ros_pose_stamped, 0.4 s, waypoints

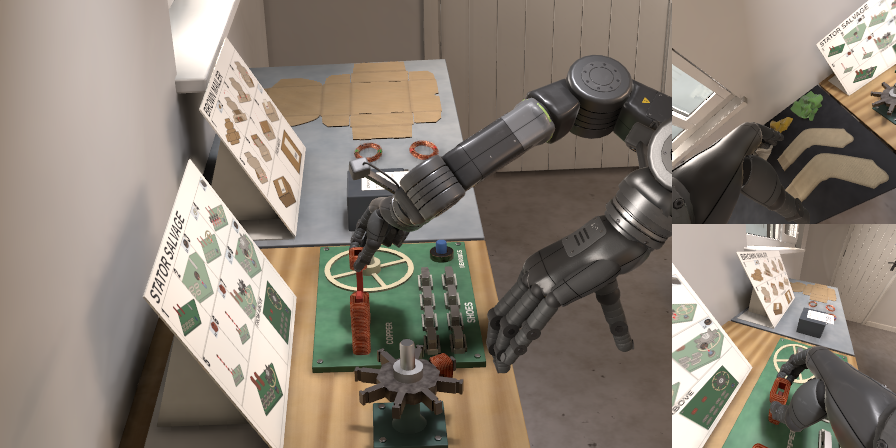R 708 -329 130, 48 -3 -87, -3 -100 1, 30, tips 15 25 124, 24 70 125, 6 70 125, -10 43 56, -22 42 50. L 528 283 360, -1 0 -100, -100 0 1, 96, tips 15 12 123, 21 -106 124, 4 -106 125, -13 -107 122, -28 -104 102. Base. Camera 723 1145 939, 1 -89 -45, -100 1 -5
right_pose: {position: {x: 0.7082, y: -0.3293, z: 0.1305}, orientation: {x: 0.968, y: -0.015, z: 0.251, w: 0.011}}
right_gripper: {position: 0.0295}
right_thumb: {thumb_x: 0.0148, thumb_y: 0.0251, thumb_z: 0.1238}
right_index: {index_x: 0.0236, index_y: 0.0696, index_z: 0.1250}
right_middle: {middle_x: 0.0060, middle_y: 0.0698, middle_z: 0.1245}
right_ring: {ring_x: -0.0100, ring_y: 0.0430, ring_z: 0.0557}
right_little: {little_x: -0.0219, little_y: 0.0420, little_z: 0.0505}
left_pose: {position: {x: 0.5275, y: 0.2826, z: 0.3600}, orientation: {x: 0.707, y: -0.707, z: -0.002, w: 0.002}}
left_gripper: {position: 0.0960}
left_thumb: {thumb_x: 0.0151, thumb_y: 0.0120, thumb_z: 0.1231}
left_index: {index_x: 0.0211, index_y: -0.1057, index_z: 0.1242}
left_middle: {middle_x: 0.0040, middle_y: -0.1062, middle_z: 0.1253}
left_ring: {ring_x: -0.0125, ring_y: -0.1069, ring_z: 0.1215}
left_little: {little_x: -0.0281, little_y: -0.1044, little_z: 0.1022}
base: {forward: 0.0000, left: 0.0000, turn_left: 0.000}

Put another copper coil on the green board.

right_pose: {position: {x: 0.7073, y: -0.3295, z: 0.1038}, orientation: {x: 0.968, y: -0.015, z: 0.250, w: 0.011}}
right_gripper: {position: 0.0149}
right_thumb: {thumb_x: 0.0168, thumb_y: 0.0427, thumb_z: 0.1191}
right_index: {index_x: 0.0226, index_y: 0.0608, index_z: 0.1230}
right_middle: {middle_x: 0.0057, middle_y: 0.0621, middle_z: 0.1222}
right_ring: {ring_x: -0.0103, ring_y: 0.0424, ring_z: 0.0559}
right_little: {little_x: -0.0216, little_y: 0.0420, little_z: 0.0505}
base: {forward: -0.0001, left: 0.0000, turn_left: 0.000}
